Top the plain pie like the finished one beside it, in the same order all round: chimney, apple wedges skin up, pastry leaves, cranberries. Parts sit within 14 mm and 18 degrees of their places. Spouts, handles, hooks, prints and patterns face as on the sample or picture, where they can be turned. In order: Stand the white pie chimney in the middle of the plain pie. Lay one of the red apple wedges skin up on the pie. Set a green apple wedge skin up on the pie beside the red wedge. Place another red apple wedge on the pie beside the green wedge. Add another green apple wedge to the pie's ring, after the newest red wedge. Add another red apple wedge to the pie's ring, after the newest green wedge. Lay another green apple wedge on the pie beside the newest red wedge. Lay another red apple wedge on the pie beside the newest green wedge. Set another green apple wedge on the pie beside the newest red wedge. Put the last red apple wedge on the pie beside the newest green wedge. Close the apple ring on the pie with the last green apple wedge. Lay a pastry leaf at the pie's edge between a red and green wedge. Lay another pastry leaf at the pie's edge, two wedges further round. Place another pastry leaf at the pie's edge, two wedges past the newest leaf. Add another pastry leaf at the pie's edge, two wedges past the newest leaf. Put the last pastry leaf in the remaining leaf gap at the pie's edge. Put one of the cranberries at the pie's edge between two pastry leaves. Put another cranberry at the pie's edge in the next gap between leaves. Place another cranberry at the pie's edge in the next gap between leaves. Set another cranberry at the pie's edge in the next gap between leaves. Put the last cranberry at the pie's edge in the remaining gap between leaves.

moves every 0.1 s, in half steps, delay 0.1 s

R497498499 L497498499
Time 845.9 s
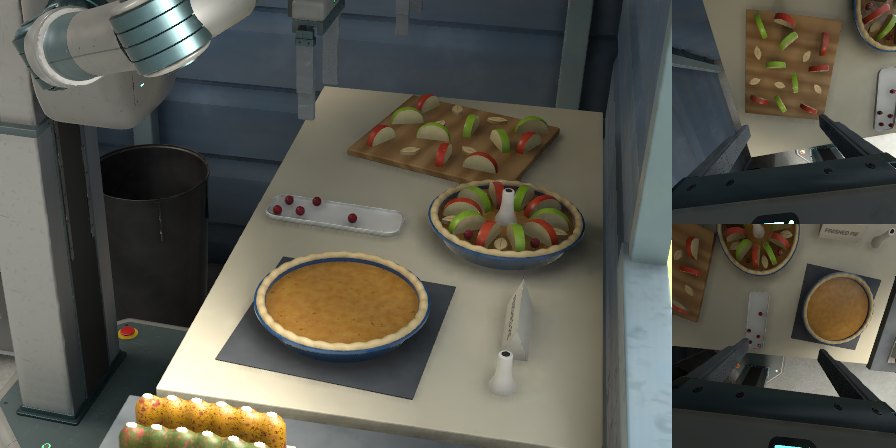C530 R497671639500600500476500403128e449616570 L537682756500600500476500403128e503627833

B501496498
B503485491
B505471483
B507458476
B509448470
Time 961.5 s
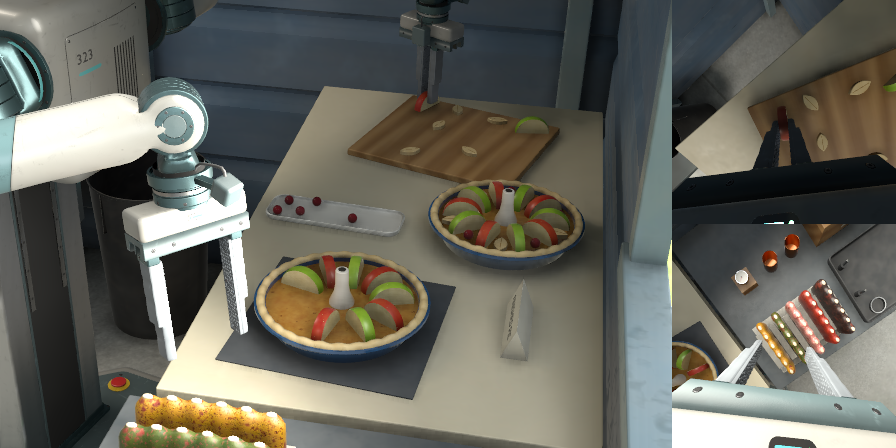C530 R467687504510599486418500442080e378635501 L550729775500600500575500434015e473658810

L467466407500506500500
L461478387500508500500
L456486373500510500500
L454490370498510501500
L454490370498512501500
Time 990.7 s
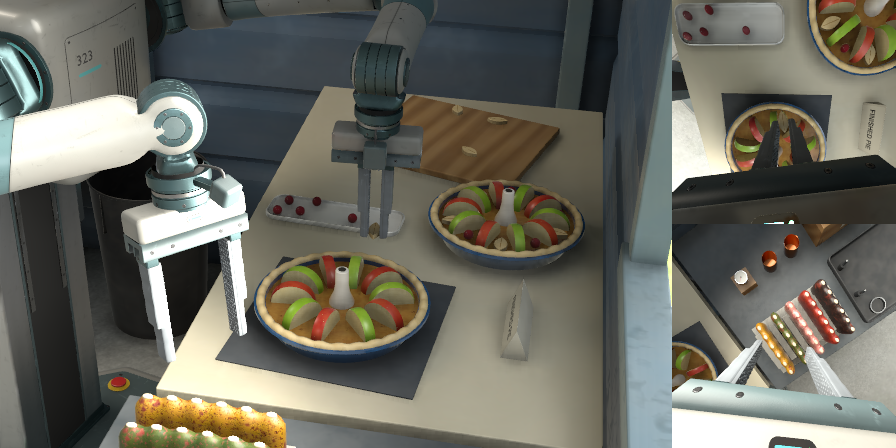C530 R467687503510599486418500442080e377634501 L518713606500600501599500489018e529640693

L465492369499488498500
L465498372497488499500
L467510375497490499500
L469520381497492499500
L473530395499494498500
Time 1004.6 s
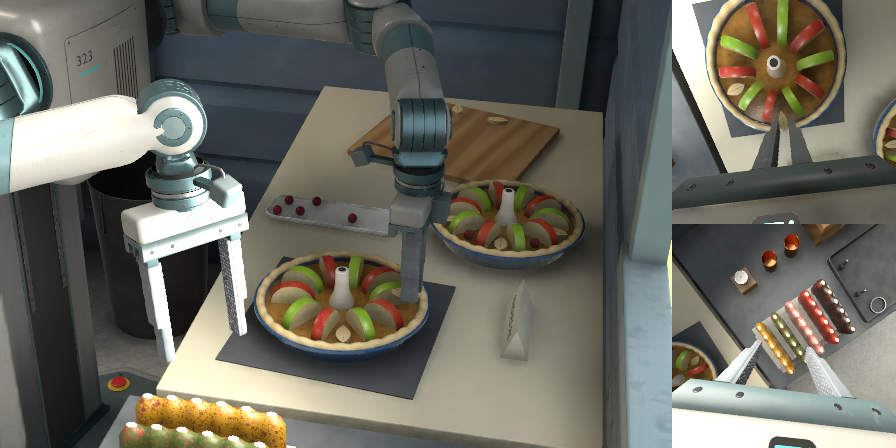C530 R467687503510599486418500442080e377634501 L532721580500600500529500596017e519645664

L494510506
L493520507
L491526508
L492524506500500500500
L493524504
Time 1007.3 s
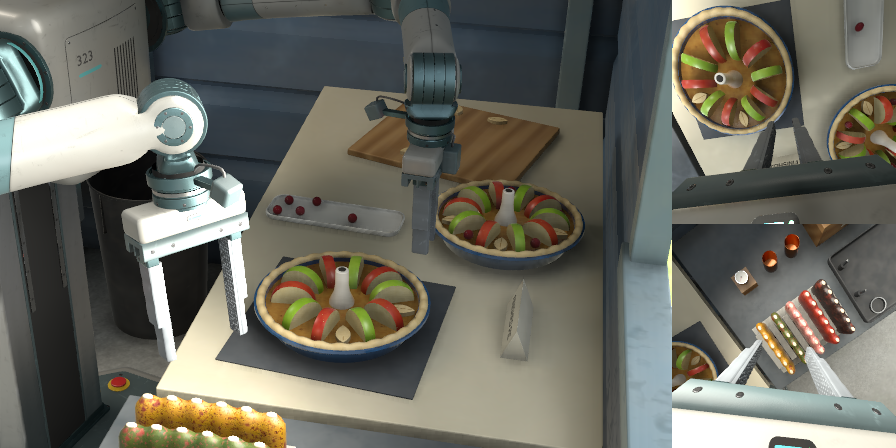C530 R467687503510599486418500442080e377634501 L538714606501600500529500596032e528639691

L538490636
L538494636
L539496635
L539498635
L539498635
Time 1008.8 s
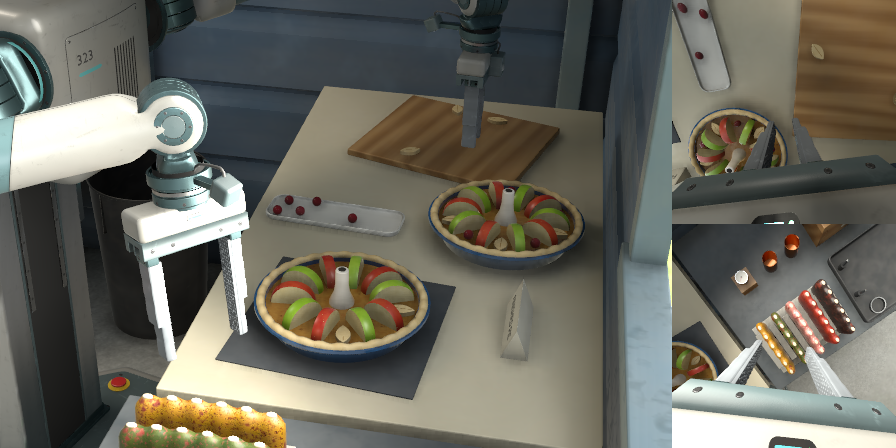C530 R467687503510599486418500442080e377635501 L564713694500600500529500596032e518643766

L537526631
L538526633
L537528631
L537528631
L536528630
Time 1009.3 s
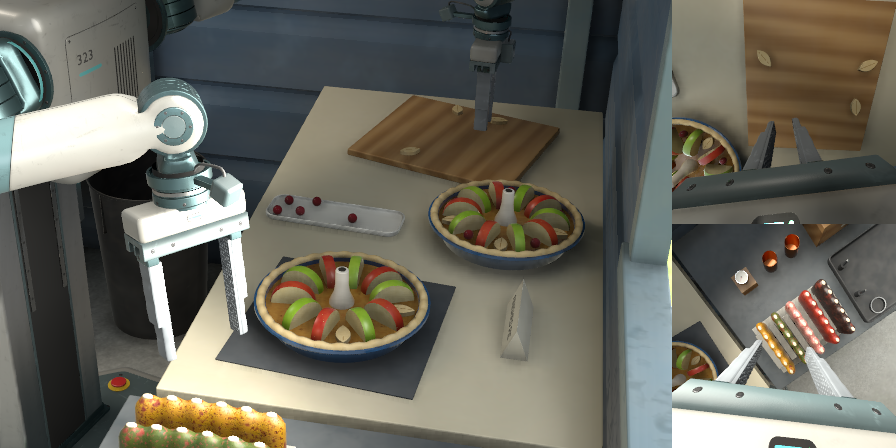C530 R467687503510599486418500442080e377635501 L573718722500600500529500596032e510648780

L536526630e479508526
L534526624
L531522611
L526520596
L519518572
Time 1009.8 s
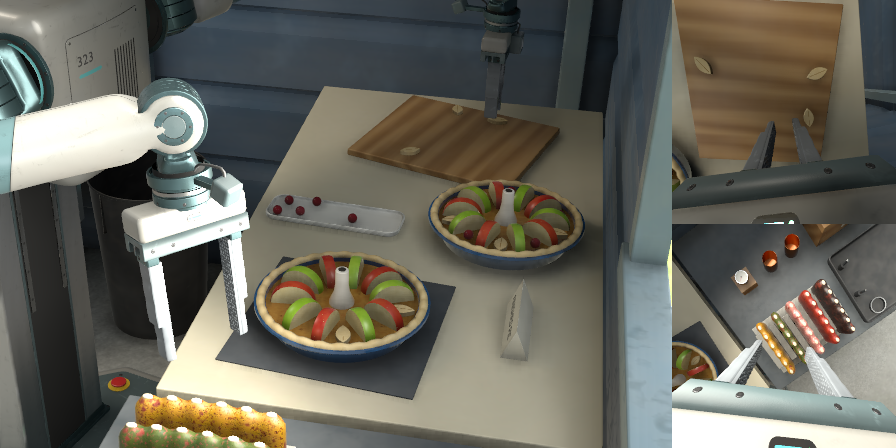C530 R467687504510599486418500442080e377635501 L580724747499600500529500596032e504651786

L513514549
L505508526
L501502512
hold
hold
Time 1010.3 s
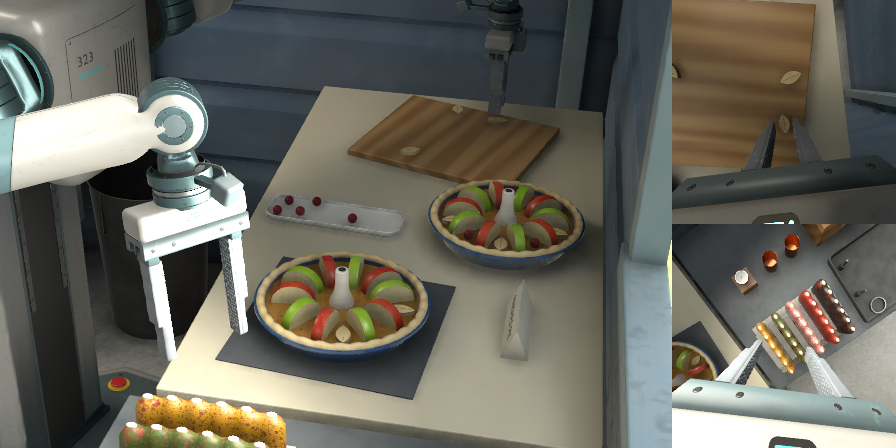C530 R467687504510599486418500442080e377635501 L584728760500600500529500596032e503653787

hold
hold
hold
L498498497
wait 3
L497496499
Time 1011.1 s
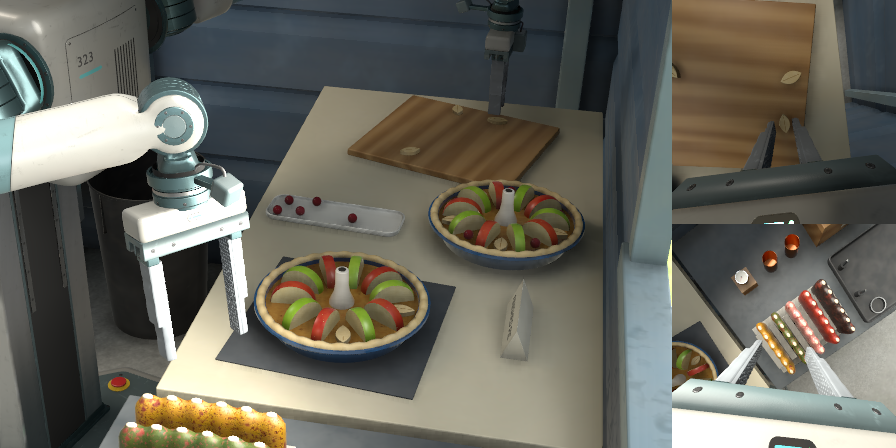C530 R467687504510599486418500442080e377635501 L584728760500600500529500596032e503653787

hold
L497498499
L496512501
L494524502500498500500
L495530503
L497528502500498500497
L496520501500498500496
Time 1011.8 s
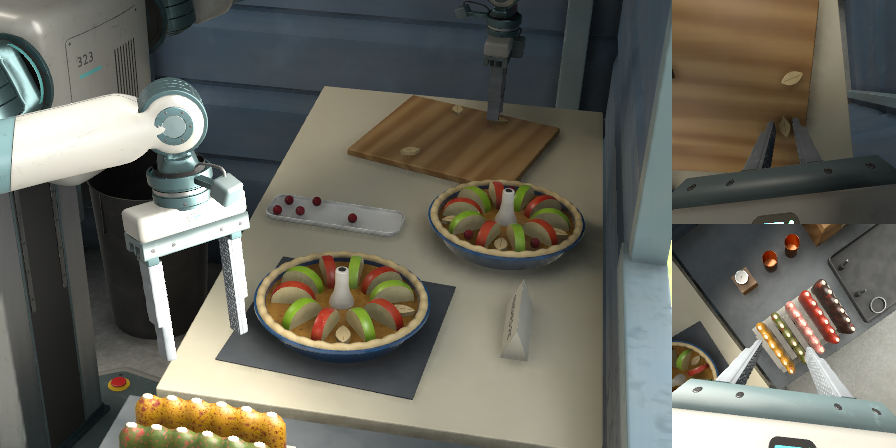C530 R467687504510599486418500442080e377635501 L583732760500600500528500596031e503654788

L497510499
L497502499500500500497
hold
L497498499500500500497
hold
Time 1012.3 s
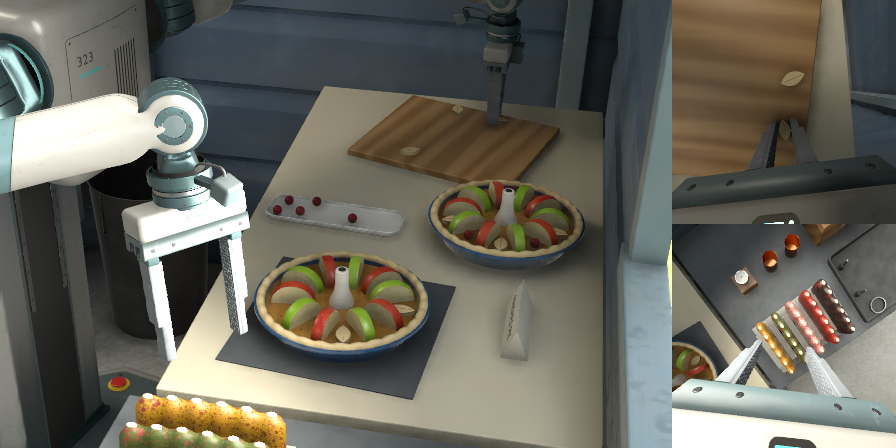C530 R467687504510599486418500442080e377635501 L583734760500600500528500596022e503654787

L497498499500500500497
hold
hold
L500476500500500500497
L497456495500502500500
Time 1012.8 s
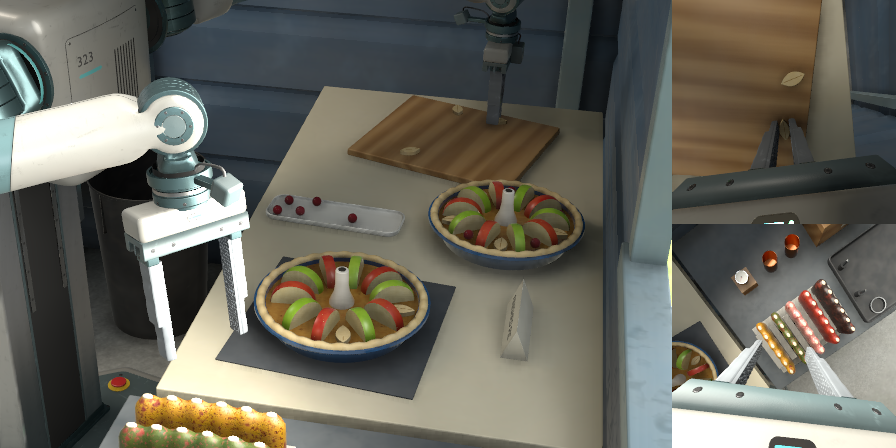C530 R467687504510599486418500442080e377635501 L583734760499600500528500596019e503654787

L488442472499512498500
L474444443500522500500
L460452411500530500500
L453460390500534500500e509482489
L447468377500538500500e515482483
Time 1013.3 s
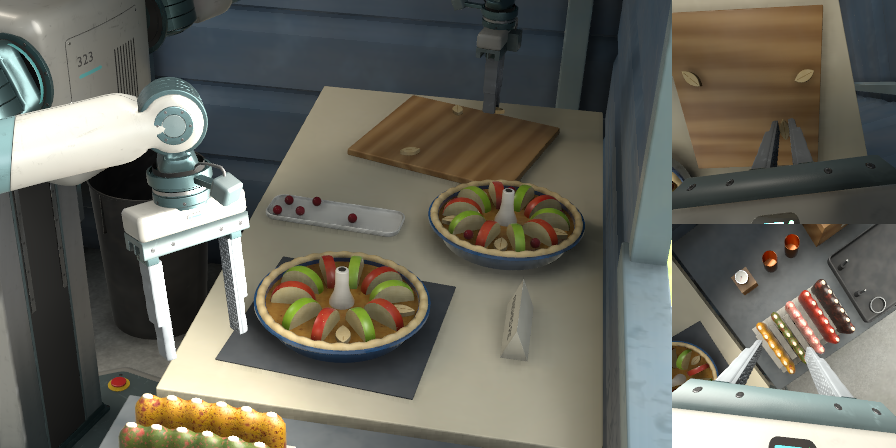C530 R467687504510599486418500442080e377635501 L580725752500600500538500593018e503652788

L446472372500540500500e523478473
L445476371498542501500
L446474372498542501500
L443474372499542503500
L444474374499542503500
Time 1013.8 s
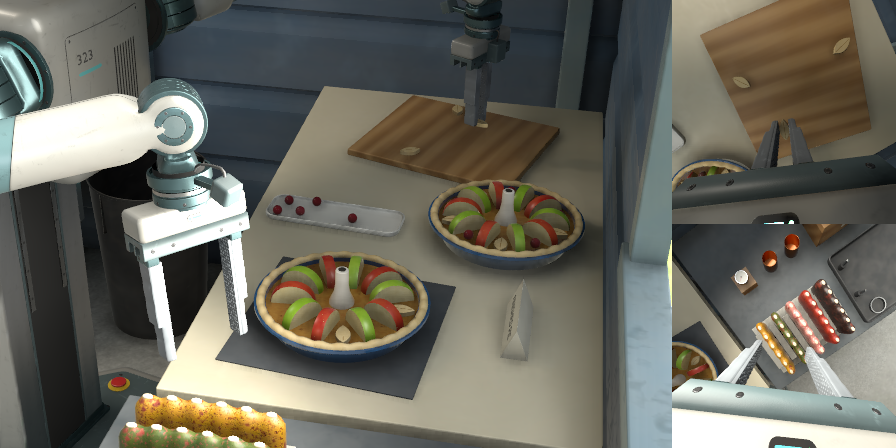C530 R467687503510599486418500442080e377635501 L568718722501600501566499575018e507648783

L444474374498544501500
L446476372498546501500e544480432
L443478372498546501500e545478424
L445480371498546501500e545476417
L445486371500546500500
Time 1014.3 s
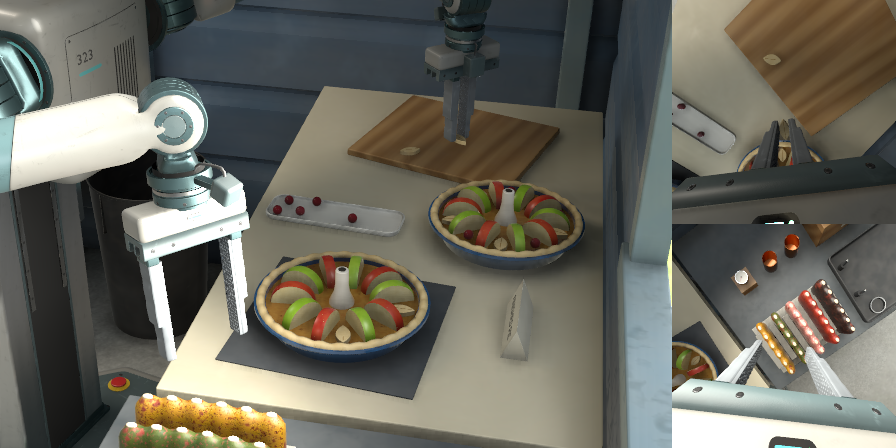C530 R467687503510599486418500442080e377634501 L556713694500600501587500549018e516644770

L446490372500546500500
L443494372498546501500
L443498372498546501500
L444500374498546501500e535490390
L446500372498546501500
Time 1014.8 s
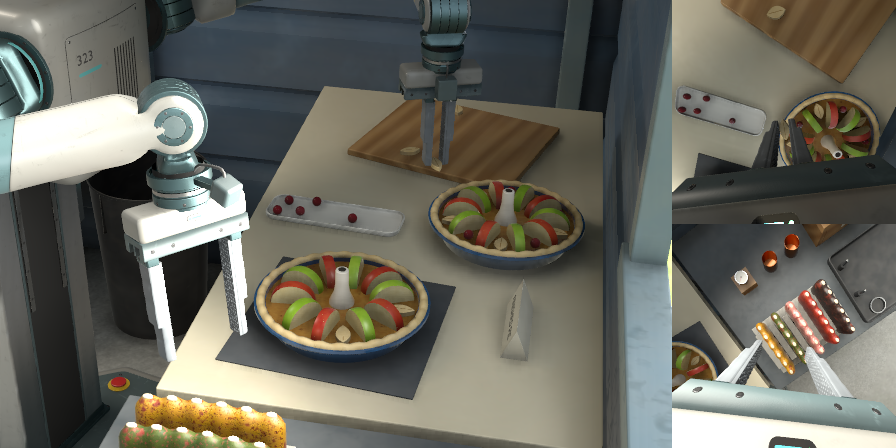C530 R467687503510599486418500442080e377635501 L545712665500600501599500516018e525641750

L446500372498546501500
L445502371498546501500
L444506374498544501500
L444512374499542498500e510504371
L446518375499542498500e504508372
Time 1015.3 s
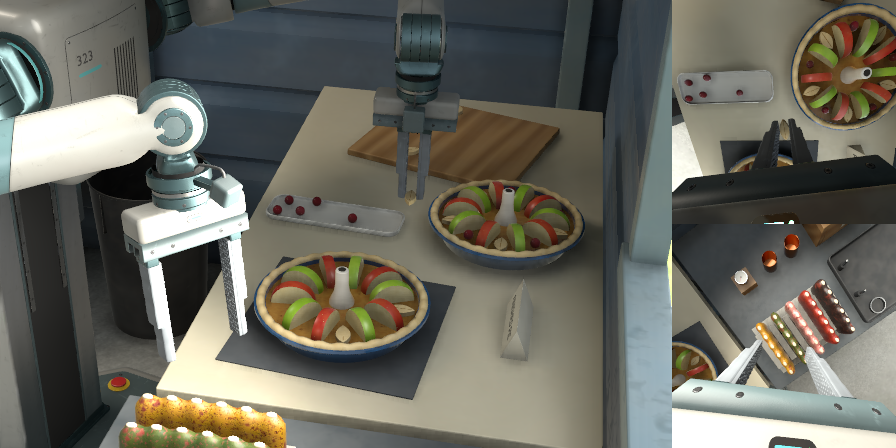C530 R467687503510599486418500442080e377635501 L533713637499600501598501482018e530640724

L448520379497540499500e498512374
L455522393498540501500e493516389
L462522410498538501500
L472522437497536499500
L481522460497532499500
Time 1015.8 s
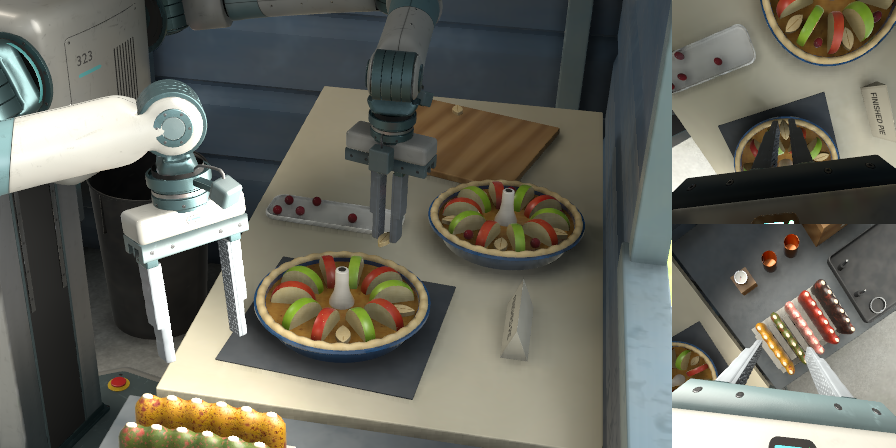C530 R467687503510599486418500442080e377635501 L523718613500600501588501453018e530642698

L489514481497522499500
hold
hold
hold
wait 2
L501500504
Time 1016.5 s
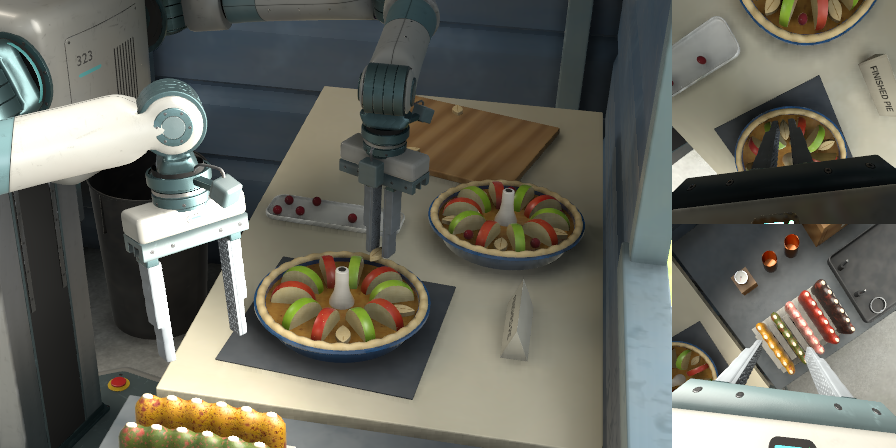C530 R467687503510599486418500442080e377635501 L521720609500600500582500443018e529644693

hold
hold
hold
L498510504
L497522502
L496528501
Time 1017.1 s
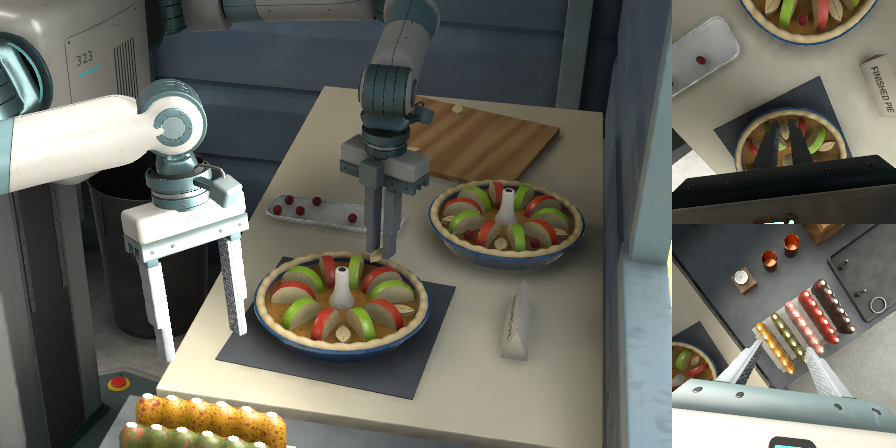C530 R467687503510599486418500442080e377635501 L521721609500600500582500443018e529645693

L495524496
L496522498
L497524499
L498520501
L499514503
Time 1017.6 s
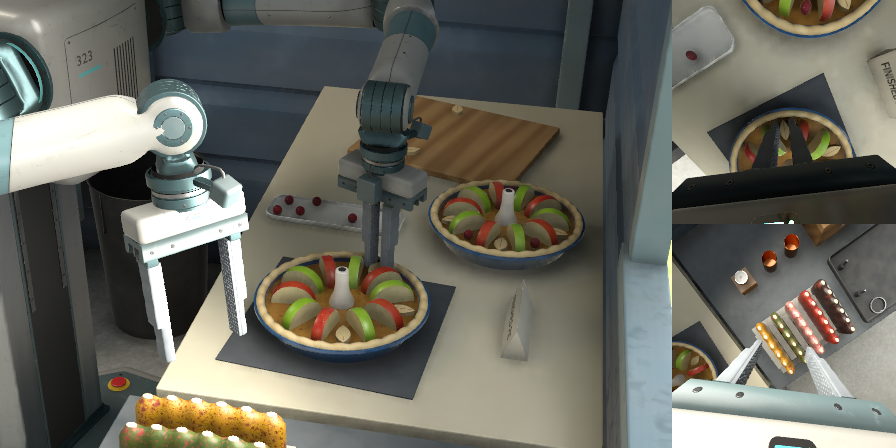C530 R467687503510599486418500442080e377635501 L521727608500600500582500443018e530648692

hold
L499502503500500500505
hold
hold
hold
L498480504
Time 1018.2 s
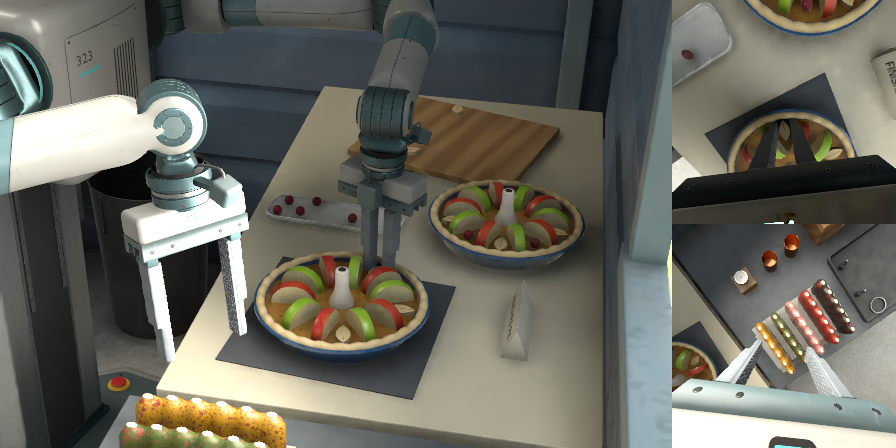C530 R467687503510599486418500442080e377635501 L521729608500600500582500443023e530649692

L498464504
L499446503
L500440507
L503446534500502500500
L507460565500504500500
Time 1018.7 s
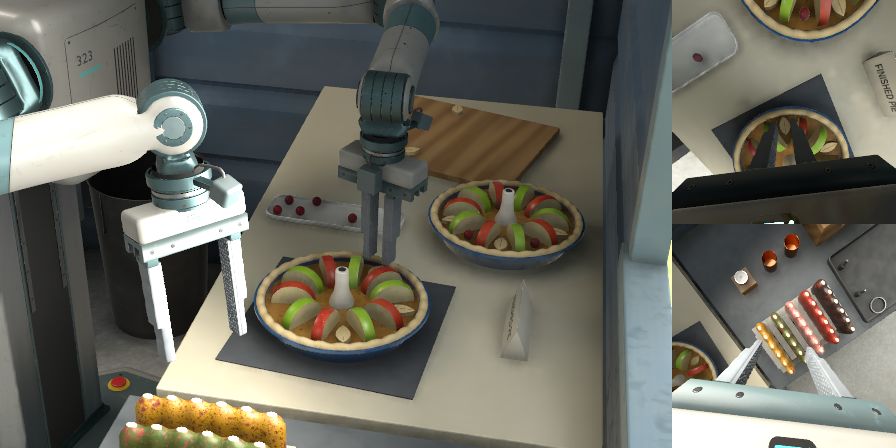C530 R467687503510599486418500442080e377635501 L521723608500600500582500443023e529645693

L513480602500508500500
L516492624500512500509
L516502636500516500500e505498626
L517506638501520502500
L517510640501522502500
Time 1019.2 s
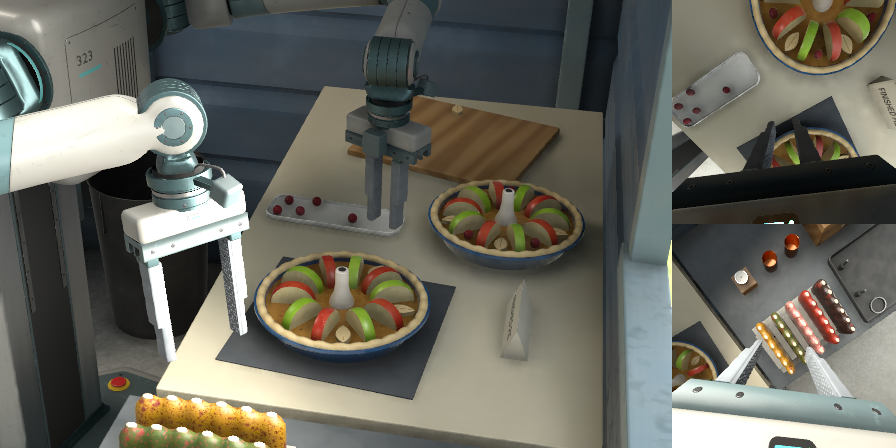C530 R467687503510599486418500442080e377634501 L524717629500600500578499437032e531643714

L517510640501526502500
L517510640503528501500
L517510640502530499500
L518510639502530499500e461512629
L517510638500530500500e453510628
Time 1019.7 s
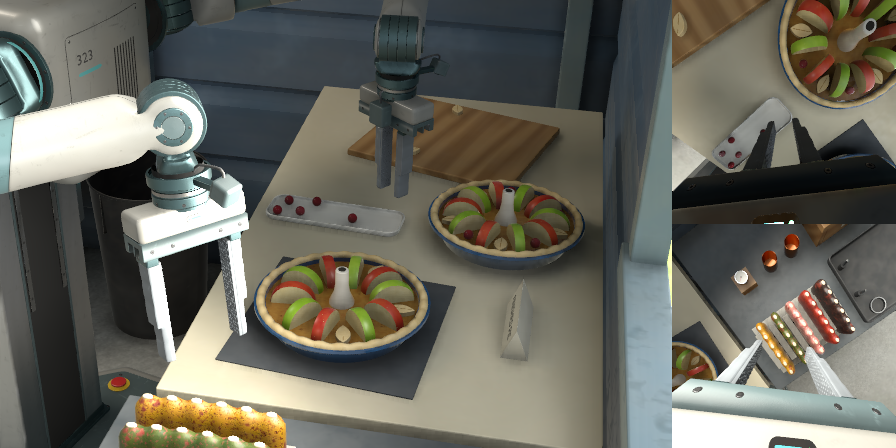C530 R467687503510599486418500442080e377635501 L528719659500600500564500423032e527645744

L517508638501530502500
L516510639501530502500
L517512638501530502500
L517516638502528499500
L517518638502526499500
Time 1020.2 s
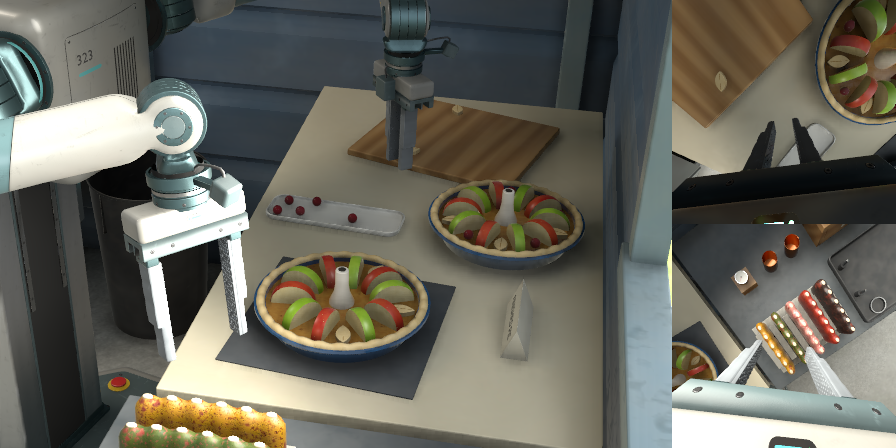C530 R467687503510599486418500442080e377635501 L532722689500600500545500411032e515649772

L517518633502524499500
L515516620502520499500
L513516602502518499500
L509514578501512502500
L505512554501508502500
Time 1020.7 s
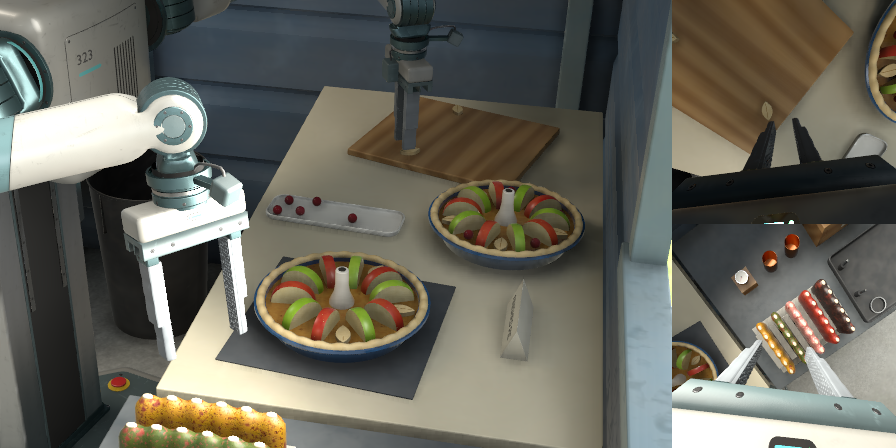C530 R467687504510599486418500442080e377635501 L536726716500600500529500404032e498654792

L501508531
L500504514502502499500
hold
hold
hold
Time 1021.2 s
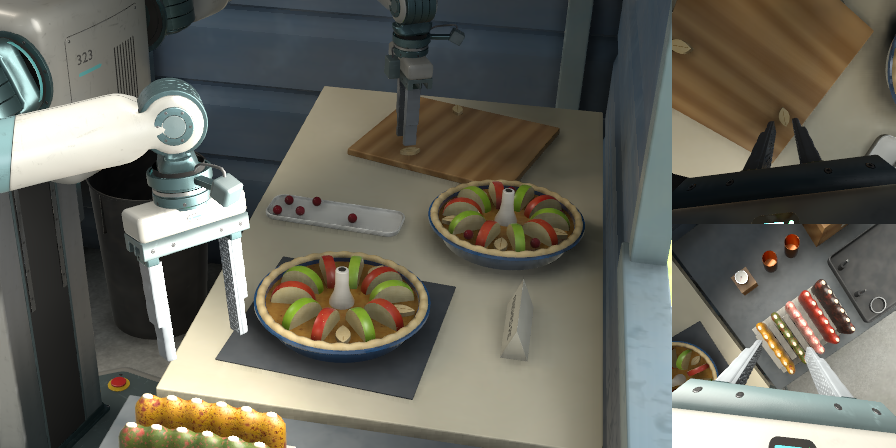C530 R467687503510599486418500442080e377635501 L537728723500600500525500403032e494655796

hold
hold
L498498497
hold
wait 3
L500512500500496500500
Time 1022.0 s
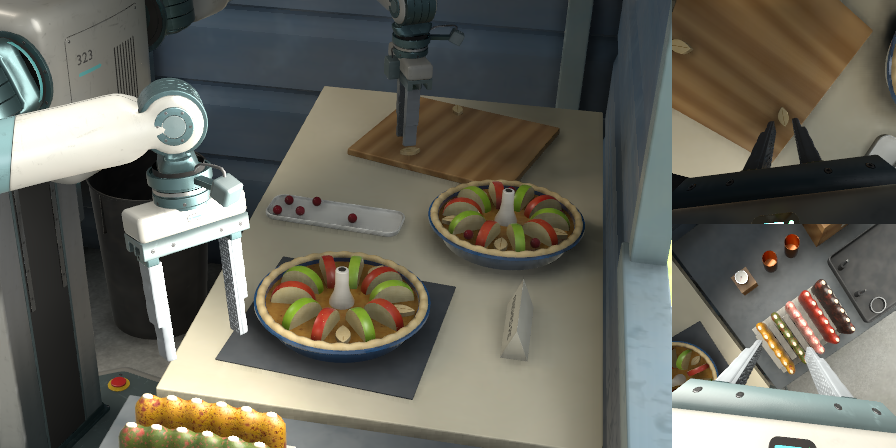C530 R467687503510599486418500442080e377635501 L536728723500600501525501403032e494655796

L500526500500494500500e504500495
L501532502500494500500e505502497
L500528500499498498497e504500495
L498520501500498500496
L498512501
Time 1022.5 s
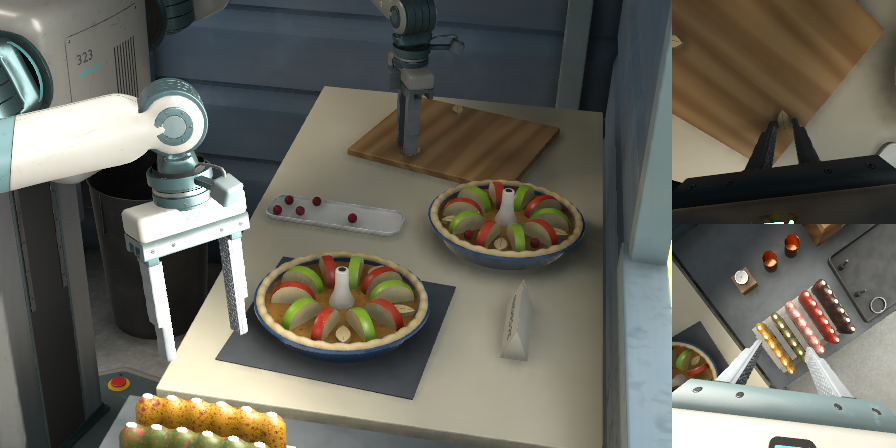C530 R467687503510599486418500442080e377634501 L537733723500600500528501404028e495655796

L498504501500500500497
hold
L497498499499500498497
hold
L498498501500500500497
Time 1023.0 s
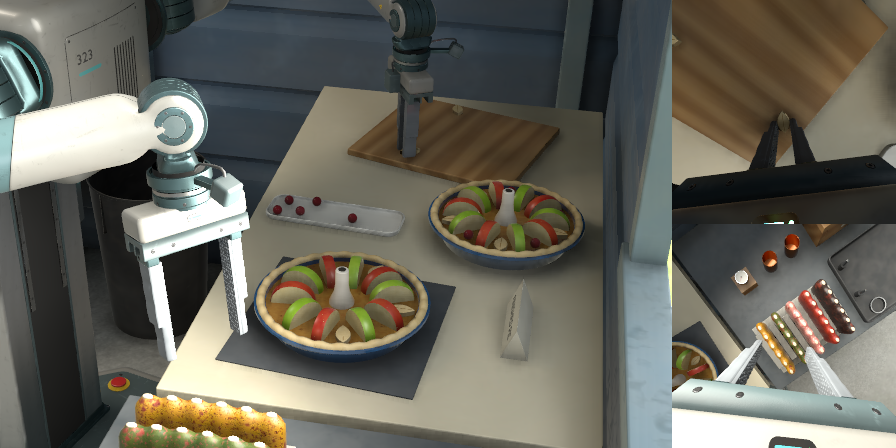C530 R467687503510599486418500442080e377634501 L537735723500600500528500404022e495655796

hold
hold
L498478501500500500497
L497456495
L488444474500504500500
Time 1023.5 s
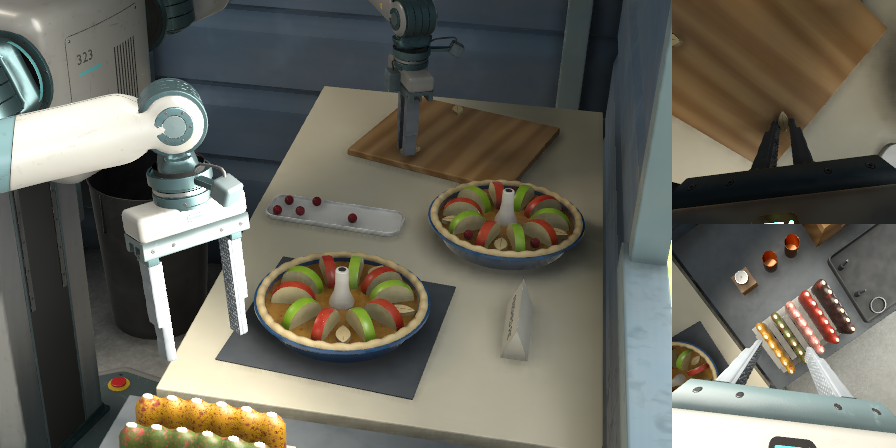C530 R467687503510599486418500442080e377634501 L537733723500600500528501404018e495655796

L476448446500510500500
L464460413500516500500
L456472390500522500500
L451480379500526500500e574478420
L448484376500530500500
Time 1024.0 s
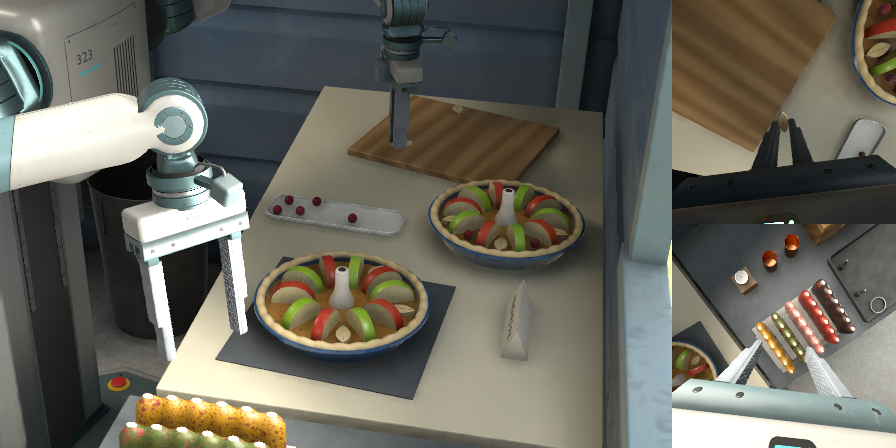C530 R467687503510599486418500442080e377634501 L531724707500600501518501402018e502652789

L447486377500534500500
L447488377498538501500
L448490376498540501500e569482384
L448490376498542501500e564480373
L447492374498544501500
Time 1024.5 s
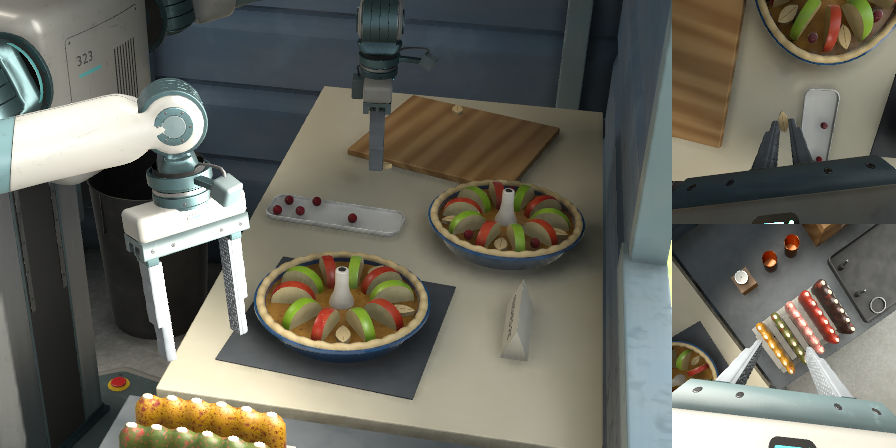C530 R467687503510599486418500442080e377635501 L520721680500600501491501400018e518648767

L446492375498544501500
L448492376498544501500
L448490376498544501500e535490359
L448490376498544501500e526486355
L448490376498544501500
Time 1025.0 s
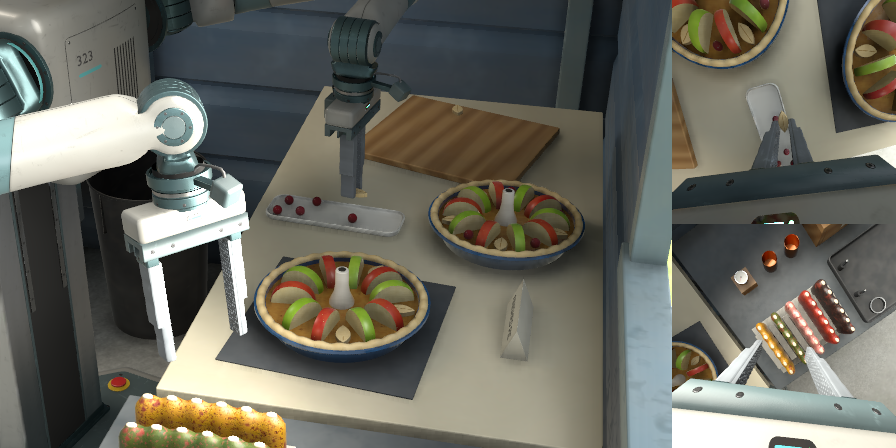C530 R467687503510599486418500442080e377635501 L509720652500600501459501409018e529645737

L449492377499542498500
L449492377497540499500
L449492380498538501500
L451494384498534501500
L454498396498530501500e482500382
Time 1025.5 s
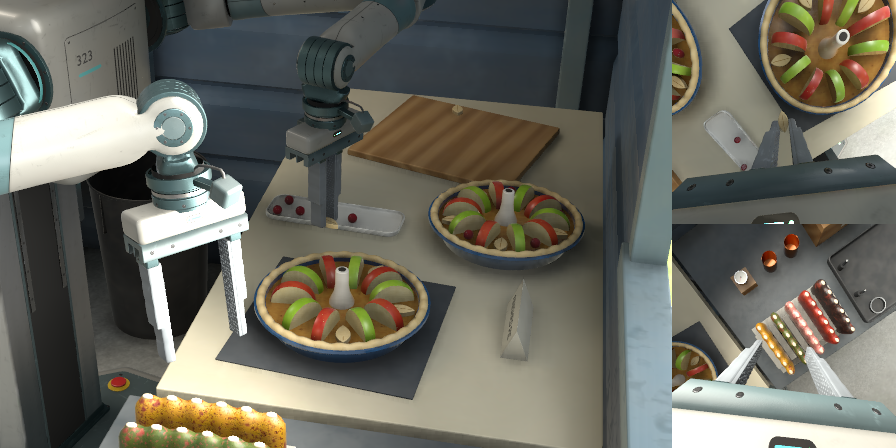C530 R467687503510599486418500442080e377635501 L498718625500600501433501426018e531644706

L462502410497526499500
L471508435497522499500
L482514459497518499500
L491512479
L496506493
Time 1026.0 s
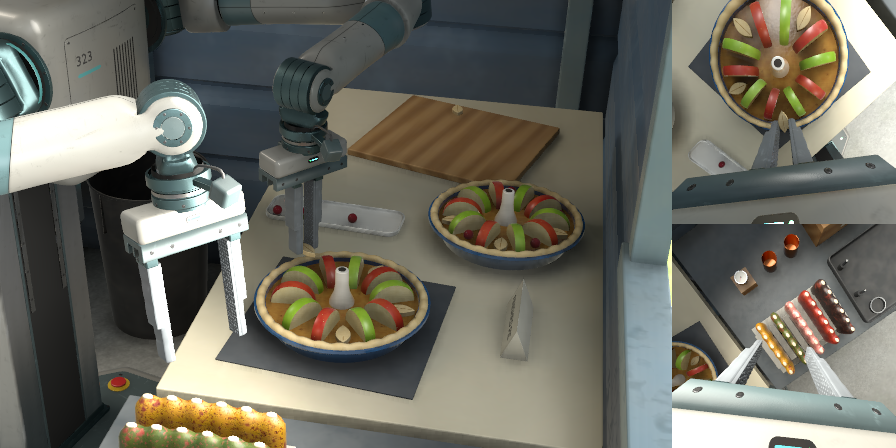C530 R467687503510599486418500442080e377635501 L492720609500600501421500439018e528644686

hold
hold
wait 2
L501498504
hold
hold
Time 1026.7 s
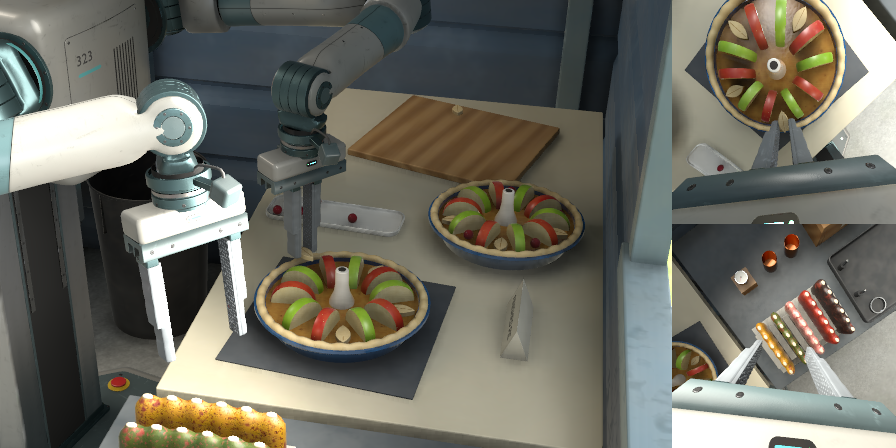C530 R467687503510599486418500442080e377635501 L491721608500600500421500439018e527645685

hold
L499510503
L502522503500502500500
L503528501
L503526498
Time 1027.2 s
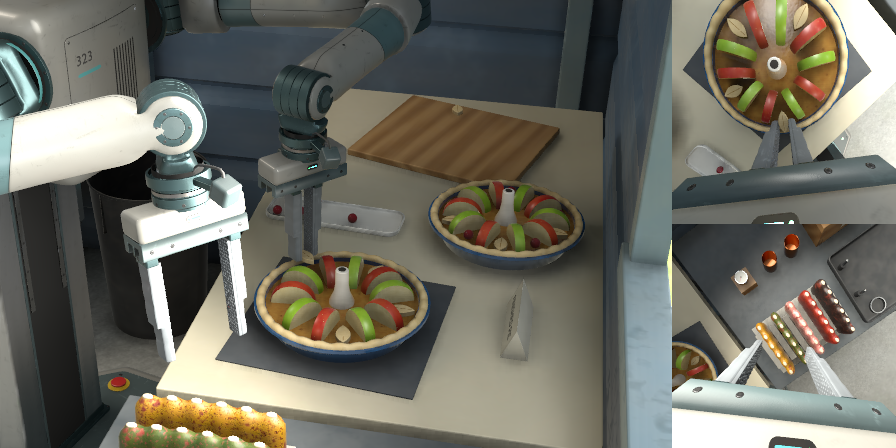C530 R467687503510599486418500442080e377635501 L492723608500600500420500440018e527646685

L502526499
L500526500
L501520502
L501514502
L499506503
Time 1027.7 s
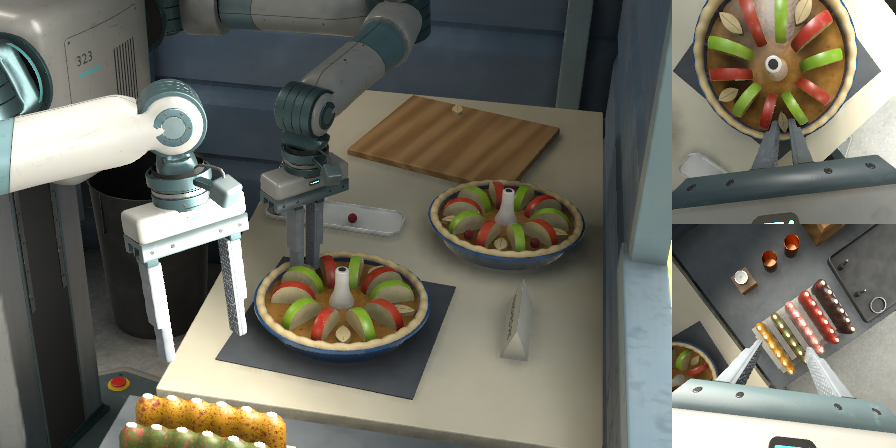C530 R467687503510599486418500442080e377635501 L492728608500600500420500440018e528650684

L499502503500500500505
hold
hold
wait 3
L498482501
L498464501
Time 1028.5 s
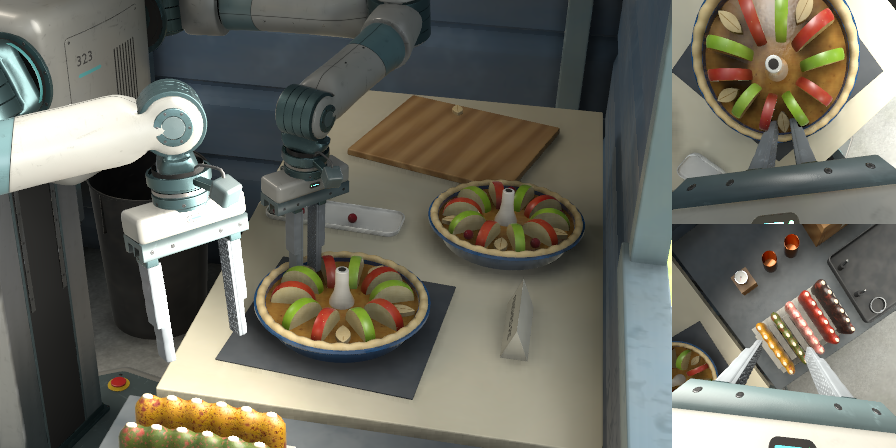C530 R467687503510599486418500442080e377635501 L492729608500600500420500440023e528651684

L498446501
L500438507500496500500
L511444531500484500500
L524458558500468500500
L538476590500458500500e517480590
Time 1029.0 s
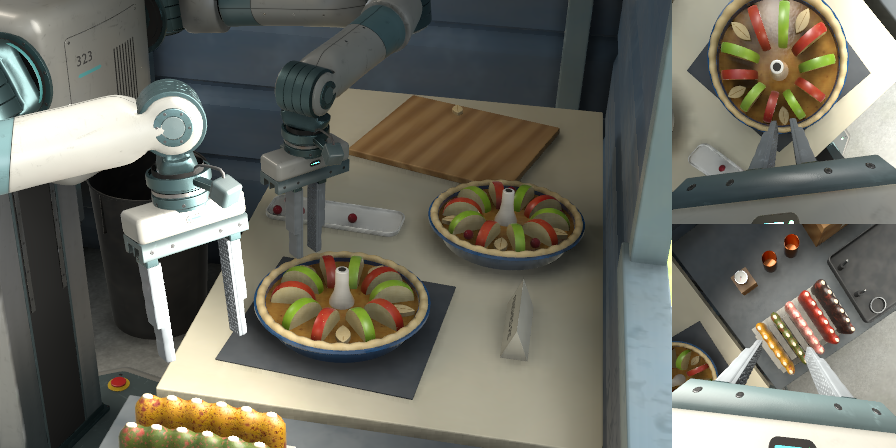C530 R467687503510599486418500442080e377635501 L493719609500600500422500438023e528645686

L546492609500454500509e519490615
L551502620500454500500e515494627
L552504621500452500500e509506629
L552506621502452499500e503506630
L552508621502452499500e496510635
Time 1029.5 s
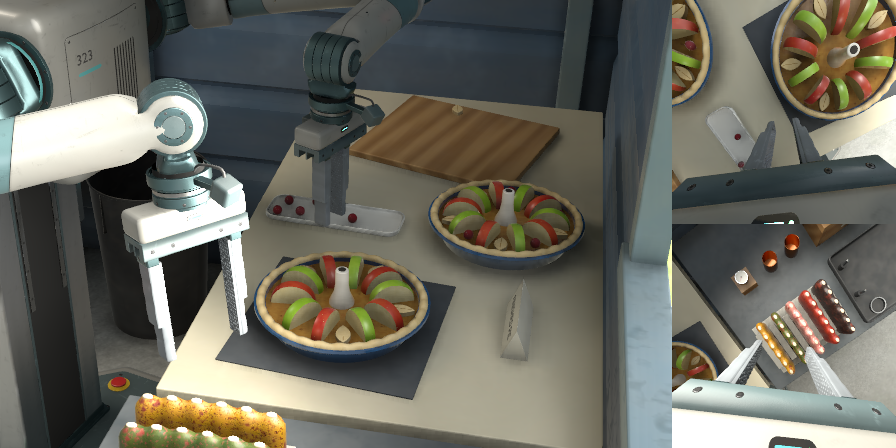C530 R467687503510599486418500442080e377634501 L503717631500600500447500415032e531642711

L553508623502454499500e488510633
L553506623501454502500e480512636
L552506624501454502500e472512631
L551508623500452500500e465512631
L552508621502452499500
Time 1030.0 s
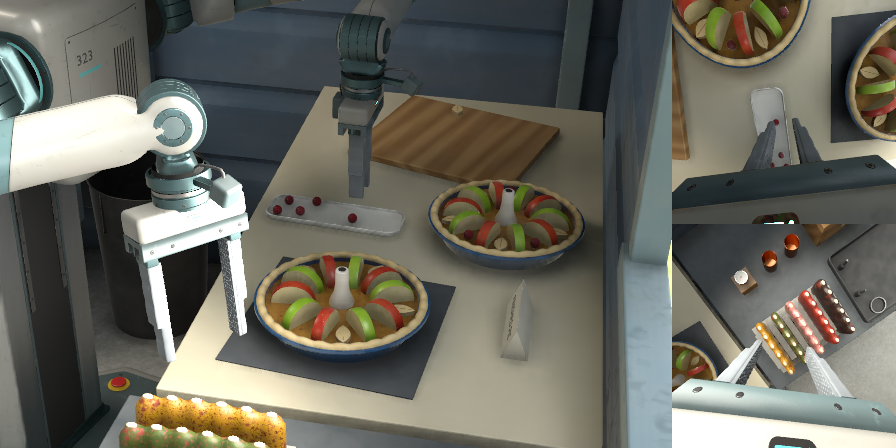C530 R467687503510599486418500442080e377635501 L515719657500600500480500402032e528644741

L552508621502454499500
L552508621502454499500
L552508621502454499500
L552506621502452499500e441512602
L552506621500452500500e438512594
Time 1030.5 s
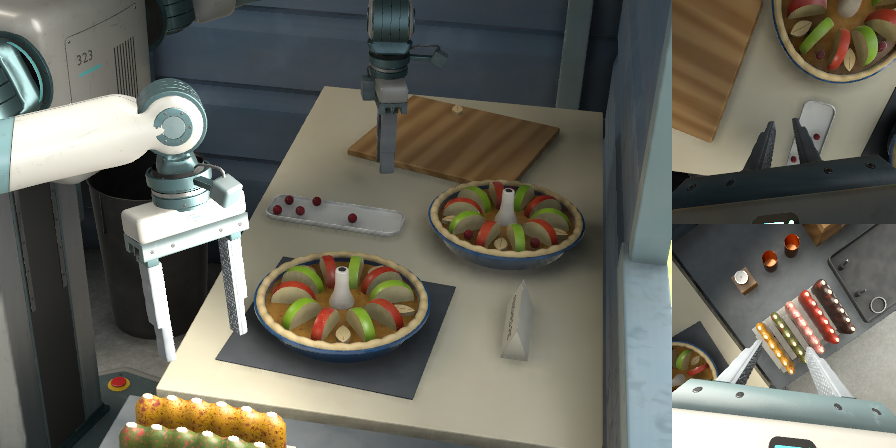C530 R467687503510599486418500442080e377635501 L526721683500600500515500401032e518648768

L552506621500452500500e436510588
L552506621502454499500
L552508621502454499500
L552508621502454499500
L552506621502452499500
